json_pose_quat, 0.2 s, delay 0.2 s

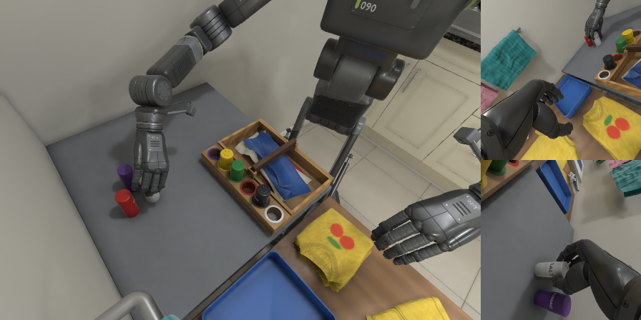R 597 -343 72, 35 -24 -91, 57 82 -1, 30, tips 15 27 124, 21 71 125, 4 72 125, -12 67 121, -27 69 109. L 510 179 193, 12 -12 -99, -69 70 -17, 55, tips 15 -12 124, 21 -82 125, 4 -82 125, -13 -83 122, -27 -85 109. Base. Camera 810 -18 608, -58 -24 -78, -47 88 8
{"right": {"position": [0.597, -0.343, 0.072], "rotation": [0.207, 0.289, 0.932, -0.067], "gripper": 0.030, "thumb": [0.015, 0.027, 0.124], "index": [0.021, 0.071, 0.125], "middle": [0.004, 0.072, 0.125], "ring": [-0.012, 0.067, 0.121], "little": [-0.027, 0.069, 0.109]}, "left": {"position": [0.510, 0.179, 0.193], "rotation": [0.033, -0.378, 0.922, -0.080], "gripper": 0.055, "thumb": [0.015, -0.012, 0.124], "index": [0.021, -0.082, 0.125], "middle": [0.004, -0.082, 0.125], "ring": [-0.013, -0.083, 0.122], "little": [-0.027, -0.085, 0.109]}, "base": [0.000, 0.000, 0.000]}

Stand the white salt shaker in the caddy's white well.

{"right": {"position": [0.595, -0.339, 0.090], "rotation": [0.206, 0.293, 0.931, -0.068], "gripper": 0.015, "thumb": [0.016, 0.037, 0.121], "index": [0.020, 0.063, 0.123], "middle": [0.004, 0.069, 0.124], "little": [-0.027, 0.070, 0.109]}, "left": {"rotation": [0.033, -0.378, 0.922, -0.081], "gripper": 0.056, "index": [0.021, -0.081, 0.125], "ring": [-0.013, -0.082, 0.122]}}
